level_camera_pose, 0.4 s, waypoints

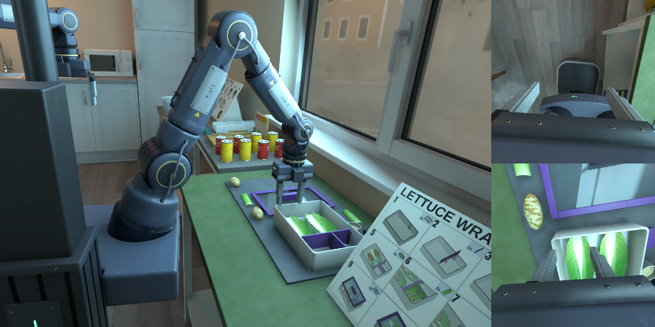R 153 434 860, 0 100 0, 96 0 28, 55. L -518 187 967, 0 100 0, 98 0 18, 110. Base. Camera 530, 2 35 94, 100 -5 0
R538609465500600500596500528055 L371547492500600500598500518110 B500500500

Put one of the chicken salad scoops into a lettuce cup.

R518609475500600500599500516049 L370547492500600500598500518110
